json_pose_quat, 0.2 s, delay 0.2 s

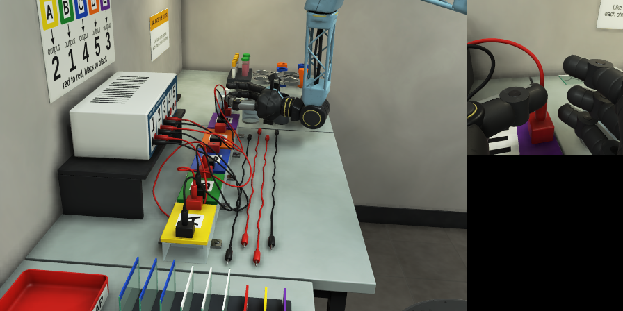R 871 -106 113, 99 10 4, 10 -99 0, 20, tips 0 -10 166, 30 27 178, 0 33 170, -30 27 178. Base. Camera 214 1235 550, 39 -83 -39, -90 -44 2
{"arm": {"position": [0.871, -0.106, 0.113], "rotation": [0.037, -0.690, -0.035, -0.722], "gripper": 0.020, "thumb": [0.000, -0.010, 0.166], "index": [0.030, 0.027, 0.178], "middle": [0.000, 0.033, 0.170], "ring": [-0.030, 0.027, 0.178]}, "base": [0.000, 0.000, 0.000]}

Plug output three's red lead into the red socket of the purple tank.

{"arm": {"position": [0.879, -0.104, 0.106], "rotation": [0.037, -0.693, -0.036, -0.719], "gripper": 0.050, "thumb": [0.000, -0.038, 0.178], "middle": [0.000, 0.031, 0.173]}, "base": [0.001, 0.000, 0.000]}
